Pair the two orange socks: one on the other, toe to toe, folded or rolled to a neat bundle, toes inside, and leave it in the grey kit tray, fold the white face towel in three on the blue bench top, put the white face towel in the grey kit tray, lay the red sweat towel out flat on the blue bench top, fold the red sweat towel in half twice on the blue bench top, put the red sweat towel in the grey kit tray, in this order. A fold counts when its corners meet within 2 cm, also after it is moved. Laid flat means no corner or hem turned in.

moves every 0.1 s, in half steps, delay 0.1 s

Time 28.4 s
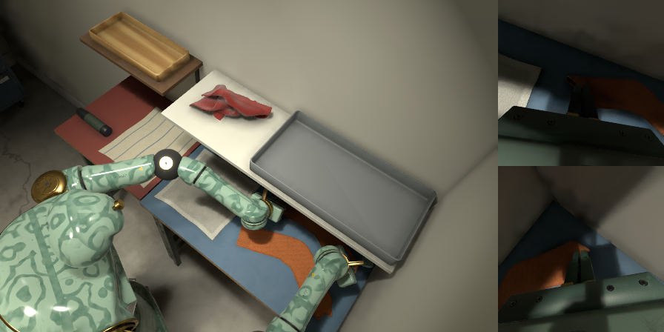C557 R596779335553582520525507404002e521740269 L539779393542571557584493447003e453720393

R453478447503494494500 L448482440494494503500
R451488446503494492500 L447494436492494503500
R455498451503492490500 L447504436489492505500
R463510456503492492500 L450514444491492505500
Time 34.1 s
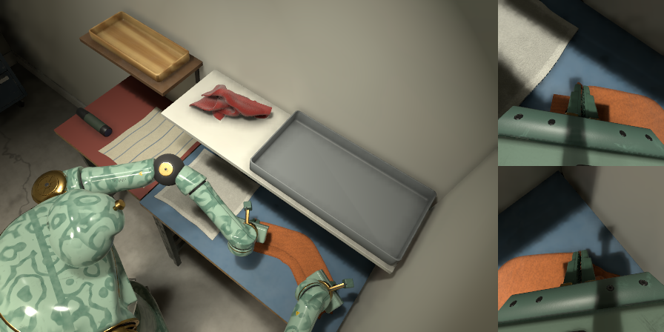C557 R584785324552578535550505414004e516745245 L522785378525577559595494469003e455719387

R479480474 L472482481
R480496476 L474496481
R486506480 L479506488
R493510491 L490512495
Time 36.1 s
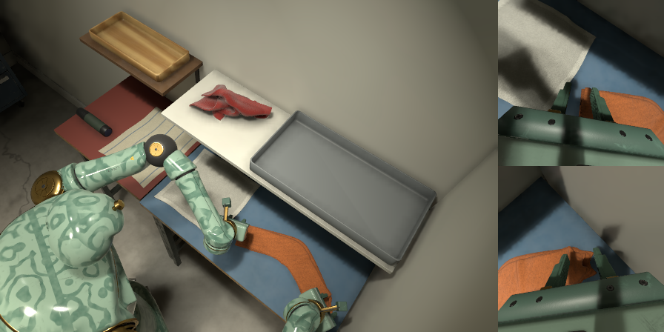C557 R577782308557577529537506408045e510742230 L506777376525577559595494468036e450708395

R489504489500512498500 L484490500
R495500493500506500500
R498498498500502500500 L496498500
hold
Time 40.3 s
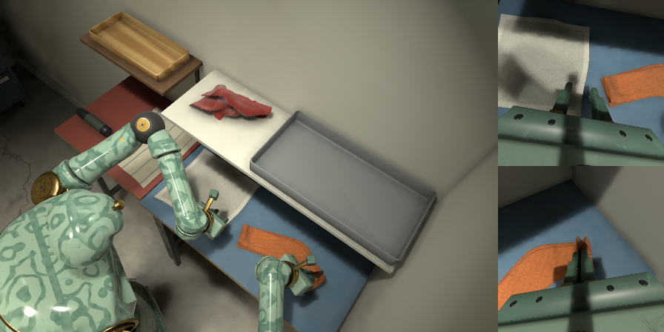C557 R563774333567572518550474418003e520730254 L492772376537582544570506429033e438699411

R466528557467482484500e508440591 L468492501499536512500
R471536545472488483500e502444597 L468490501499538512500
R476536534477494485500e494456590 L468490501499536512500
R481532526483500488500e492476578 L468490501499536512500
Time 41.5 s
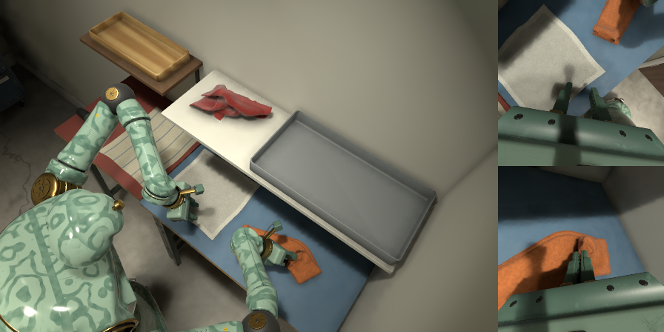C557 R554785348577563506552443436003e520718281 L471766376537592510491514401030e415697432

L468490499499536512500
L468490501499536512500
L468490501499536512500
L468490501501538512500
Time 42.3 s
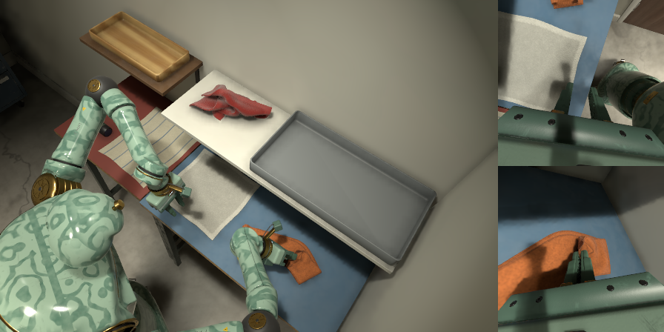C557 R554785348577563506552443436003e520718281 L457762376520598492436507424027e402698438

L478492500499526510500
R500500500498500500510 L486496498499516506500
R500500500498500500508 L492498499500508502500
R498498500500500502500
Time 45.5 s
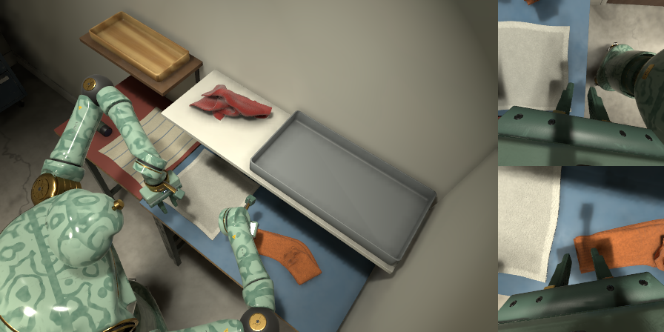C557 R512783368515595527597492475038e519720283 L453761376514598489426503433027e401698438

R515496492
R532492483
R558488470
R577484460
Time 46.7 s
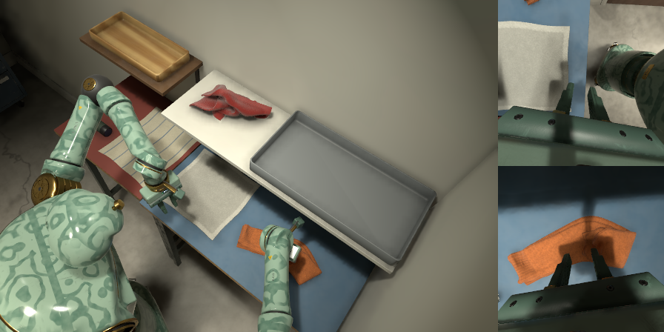C557 R549779347527594520580490441038e521719266 L453761376514598489426503433027e401698438

R546500469500538496500
R545502471501536494500
R537510474500530496500
R526518481500520498500
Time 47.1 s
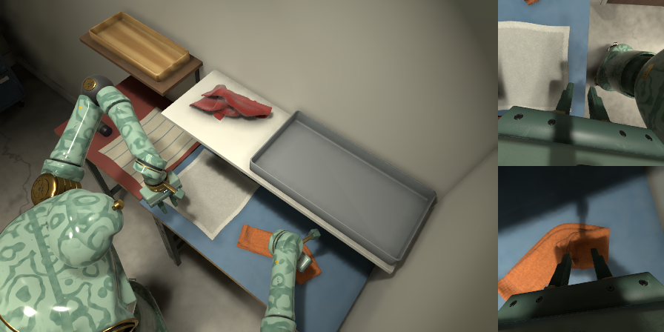C557 R558781341533593513563488423038e521720265 L453761376514598489426503433027e401698438

R511524493500512498500
R495526506
R489522513
R486516517
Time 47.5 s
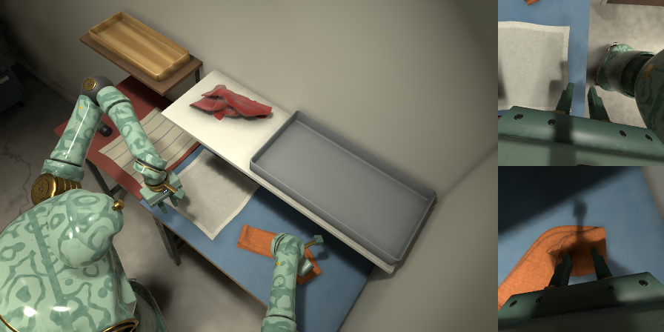C557 R558785342534593512560488421038e521722267 L453761376514598489426503433027e401698438

R486512517
R488508515
R491498509
R491488507
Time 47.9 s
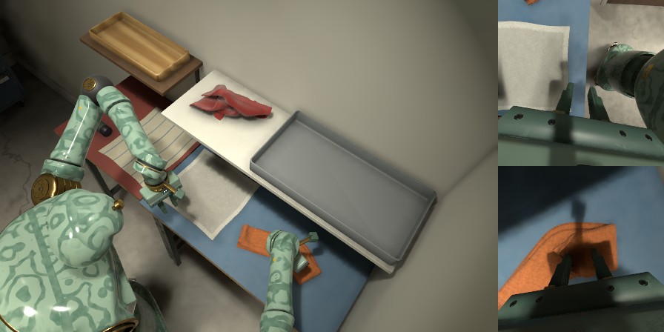C557 R556787345534593512560488421038e521723270 L453761376514598489426503433027e401698438

R481476512
R466470520
R444470534
R425476544
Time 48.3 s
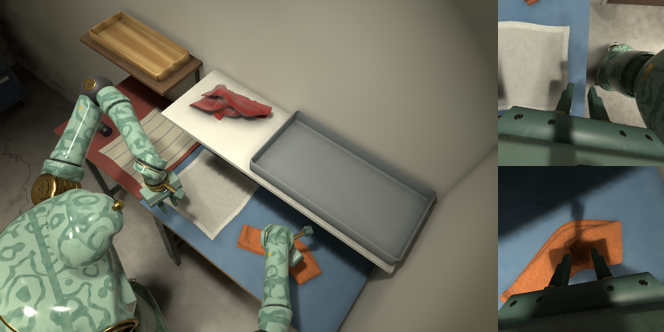C557 R548782350534593512560488421038e521720273 L453761376514598489426503433027e401698438

R421484544498494500500
R425492540498486502500
R434498533500476502500
R445502526500468504500e499498510
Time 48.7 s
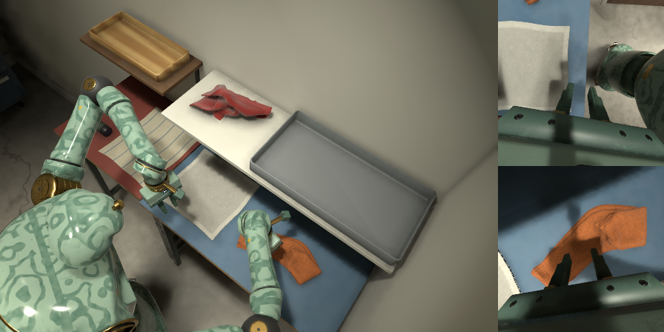C557 R532780359533593514568487428038e520718280 L453761376514598489426503433027e401698438

R451506523500464504500e499498506
R453506521500462504500
R453506521502460504500
R453508521502462504500
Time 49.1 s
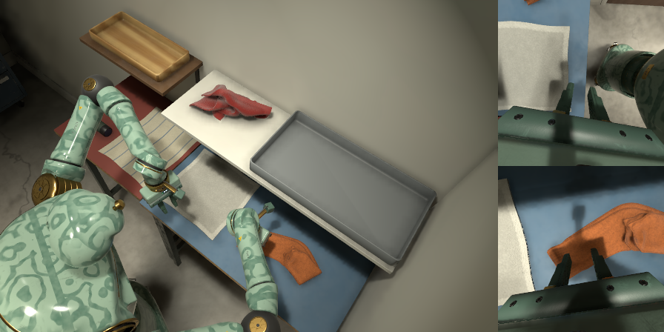C557 R522781364525594522586489450038e520718281 L453761376514598489426503433027e401698438

R456508519500464504500
R458506518500466502500
R468504513500474502500
R479502508500484502500
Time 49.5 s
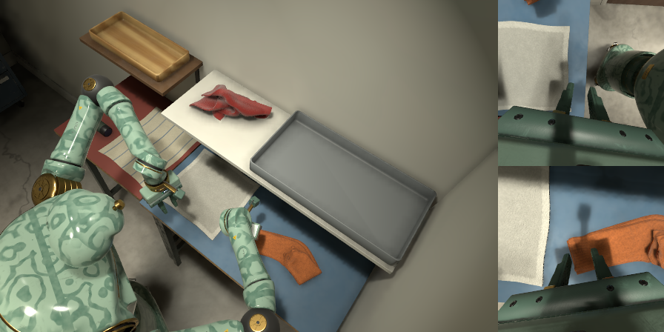C557 R513783367517595527596491472038e519720283 L453761376514598489426503433027e401698438

hold
R496498502500498500500
hold
hold
R500510498
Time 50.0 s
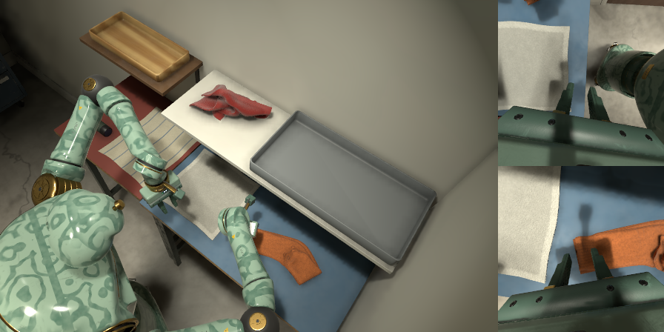C557 R512783368516595527596491475038e519720284 L453761376514598489426503433027e401698438

R500520496502500500500
R500528496
R500530498
R500522498
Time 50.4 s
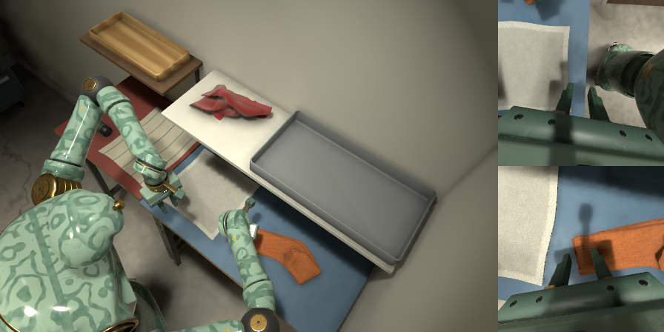C557 R512788368516595528596491475038e520723283 L453761376514598489426503433027e401698438

R498512498
hold
hold
hold
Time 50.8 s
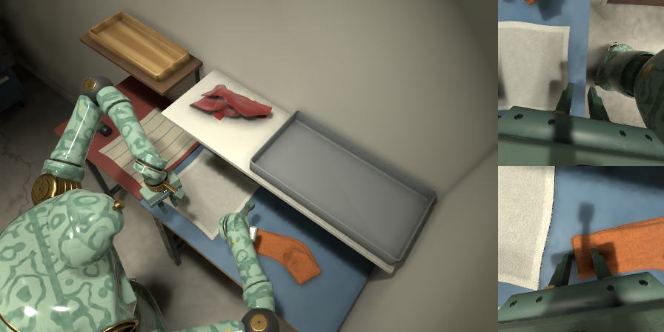C557 R512790367516595528596491475038e520724283 L453761376514598489426503433027e401698438

hold
R500500500
R500504502
R500504502
R500504500
R500506500
R502506500500500500481
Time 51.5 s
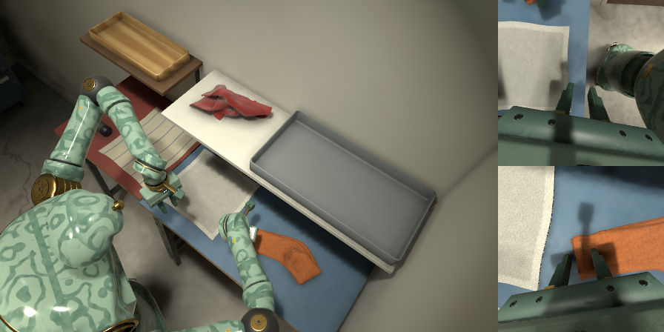C557 R512791368516595528596491475038e520725283 L453761376514598489426503433027e401698438

R508504499
R514504498500500500463
R517504496
R517506494
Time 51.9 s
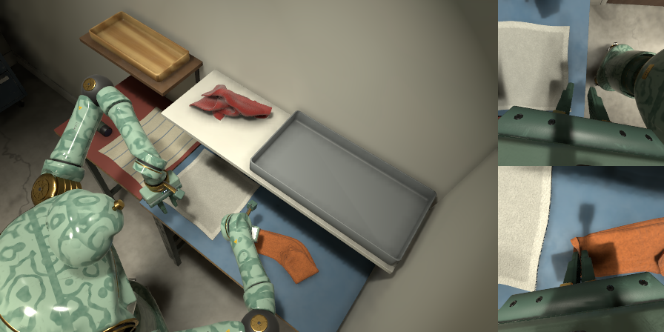C557 R515791367516595529597491475004e520725283 L453761376514598489426503433027e401698438

R513506495
hold
hold
hold
R504490496
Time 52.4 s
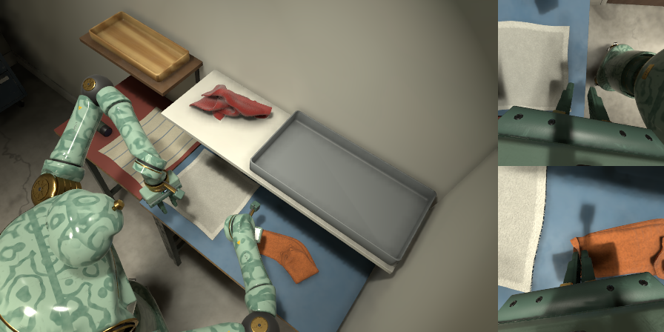C557 R516791367516595529597491475004e520725282 L453761376514598489426503433027e401698438

R509480493500500502500
R515466490502500502500
R522454484504500504500
R528446479504504504500
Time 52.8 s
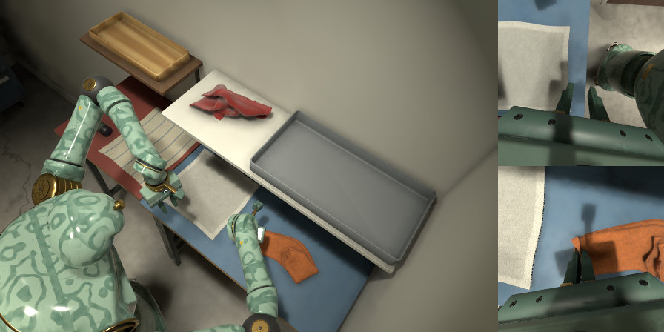C557 R519785365514595529597493475004e521722278 L453761376514598489426503433027e401698438

R537446476505510507500
R545452471507516509500
R554458466507522513500
R561466460509528513500
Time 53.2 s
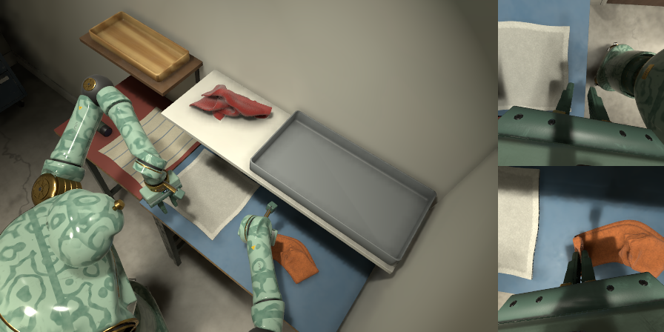C557 R529774359511594533593501464004e521719269 L453761376514598489426503433027e401698438

R565472459509530513500
R567482457506530515500
R567492459506530515500
R569502457505528513500
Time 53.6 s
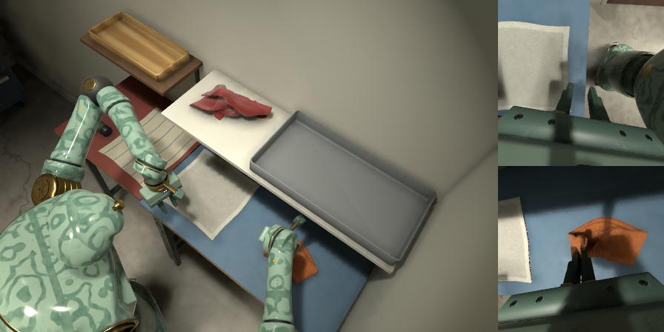C557 R542769351509593535584513447004e521720261 L453761376514598489426503433027e401698438

R569510455505526513500
R563516459507524513500
R556522462507520513500
R548532469509512513500
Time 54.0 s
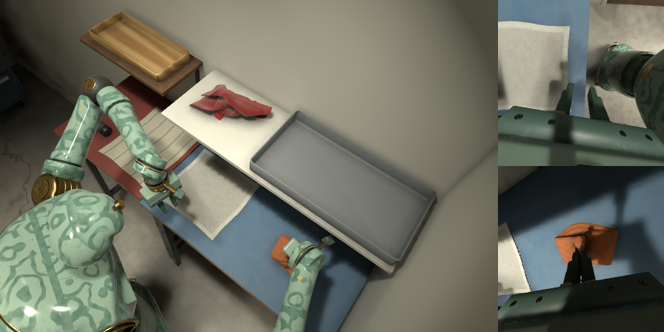C557 R557772342506592538571523433004e521724256 L453761376514598489426503433027e401698438

R539540476511506513500
R530540479511504511500
R524534482509502507500
R515522490508500505500
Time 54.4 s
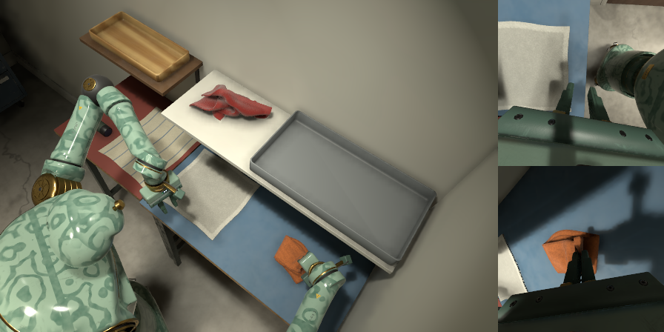C557 R565781337499590544565535432004e521731256 L453761376514598489426503433027e401698438

R509512493504500502510
R504506496500500500507
hold
R498498500
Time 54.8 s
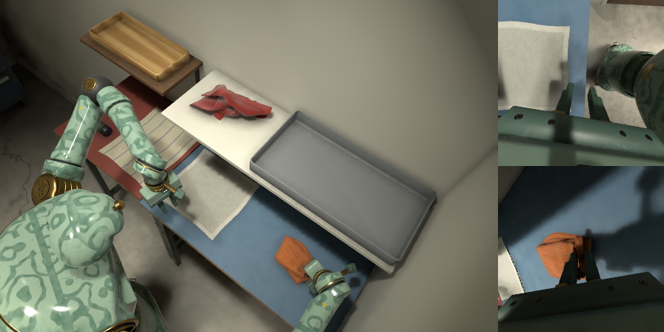C557 R567783335497588547564537433011e521732256 L453761376514598489426503433027e401698438

R498498500500500500503
R502498496496500498500
R505498492493500493523
R509496487489500489500
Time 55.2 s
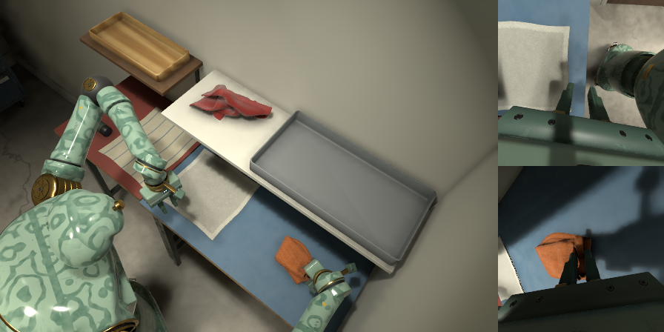C557 R568783335499589545565535432028e521731256 L453761376514598489426503433027e401698438

R514496481485500486504
R518492480487502487500
R516488482491502491509
R501484488494506495500
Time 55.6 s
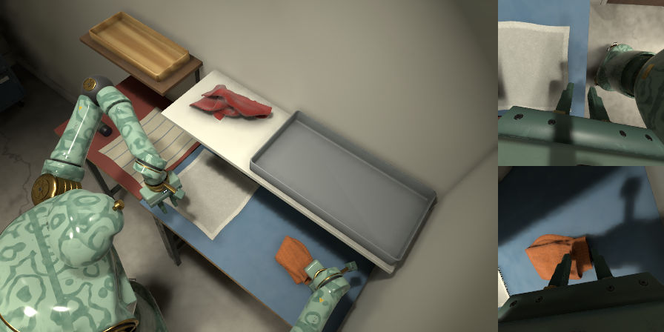C557 R571782331507593537567523429047e521728256 L453761376514598489426503433027e401698438

R484482500498508498512
R468482513500510500500
R462484520500512500503
R468488517500510500500
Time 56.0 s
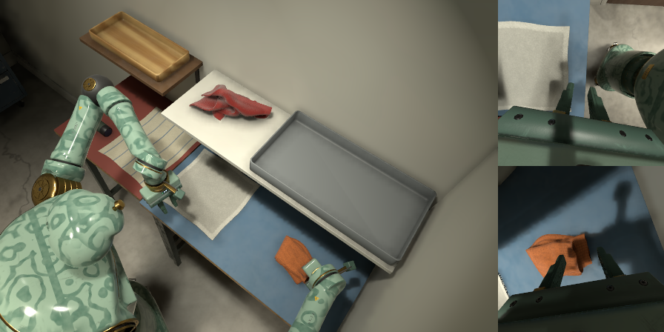C557 R566778333512593535562521424062e520726253 L453761376514598489426503433027e401698438

R477492510500506500500
R487496505500504500500
R496498502
hold
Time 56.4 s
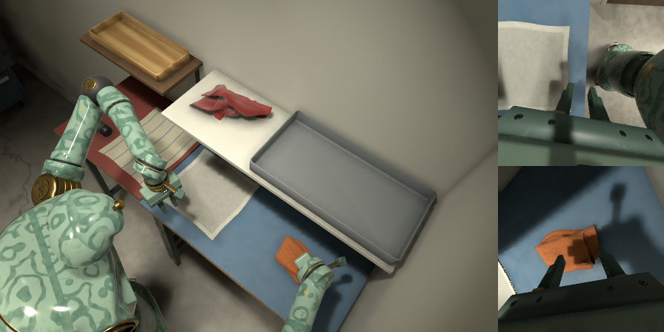C557 R563778334513593534559521422062e520726253 L453761376514598489426503433027e401698438

hold
R502514498
R506530499
R510546497
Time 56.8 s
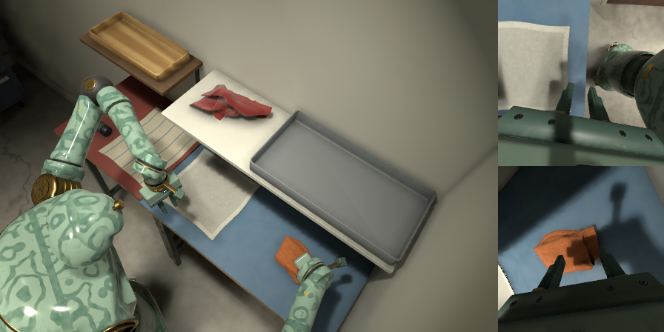C557 R564781334513593534559521422062e520727253 L453761376514598489426503433027e401698438

R510550497500498500500e501516506
R506538497
R502520498
R500508500
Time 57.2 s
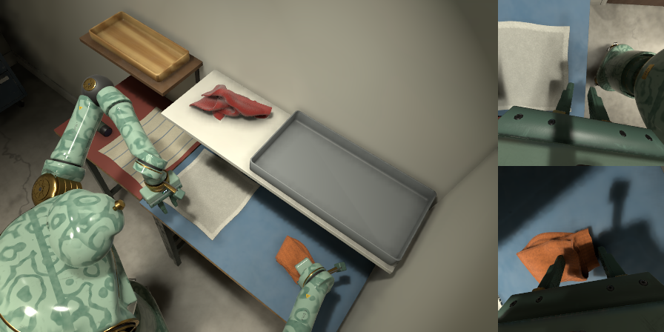C557 R565789334512593534560521423062e520730254 L453761376514598489426503433027e401698438

hold
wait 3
R500504500
R498504504500500500484
R495504508
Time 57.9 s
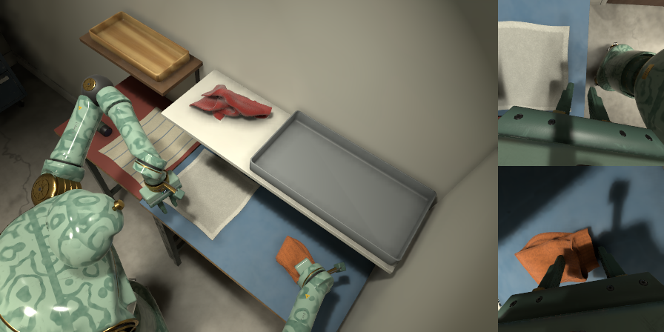C557 R565789334513593534560520422063e520730255 L453761376514598489426503433027e401698438

R491504511500500500468
R491500511
R491502511500500500485
R489502513
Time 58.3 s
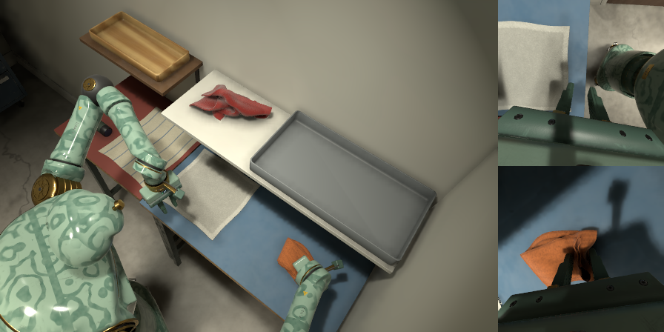C557 R564789337513593534560521422018e521730256 L453761376514598489426503433027e401698438

R489504511500500500482
R491504511
R493504507
hold
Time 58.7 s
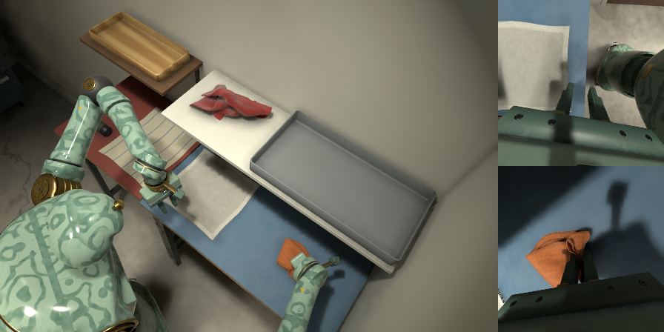C557 R562789339513593535560521422010e521730257 L453761376514598489426503433027e401698438

hold
hold
R496490500
R492480499
R486466498
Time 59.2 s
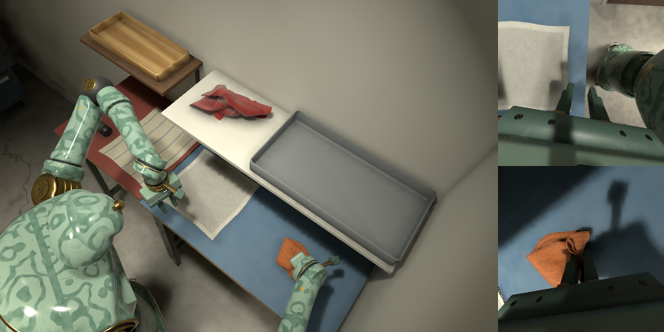C557 R562788339513593535560521422010e521729256 L453761376514598489426503433027e401698438

R482452498
R475440491496500502500
R466438482492498503500
R453436467485496504500
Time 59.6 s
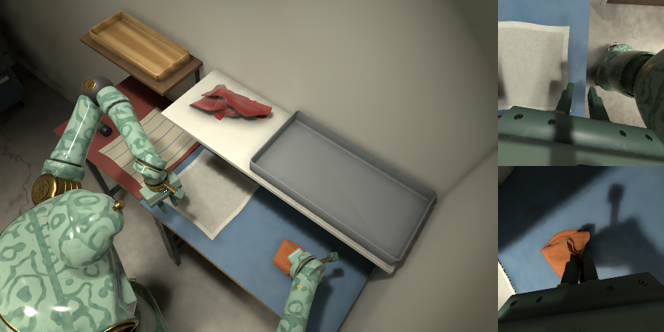C557 R557777337512594533560519422010e520723253 L453761376514598489426503433027e401698438

R442432456481494508500
R437430449477492510500
R435430447475492509500
R434430445475492509500
